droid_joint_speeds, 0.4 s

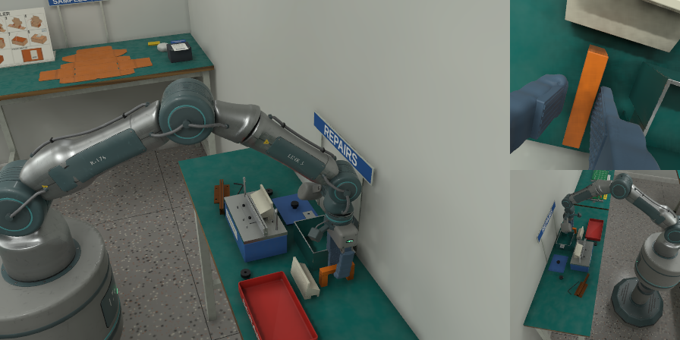R joints 2 59 68 0 52 -11, 724 -23 46, 0 0 -100, -16 99 0, 26. Torso joints 195. Base. Camera 438 -901 898, 9 84 -53, 99 -13 -3

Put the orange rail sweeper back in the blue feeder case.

[0.01, 0.01, -0.01, 0.00, 0.00, -0.01, 0.79, 0.000, 0.000, 0.000, 0.000]
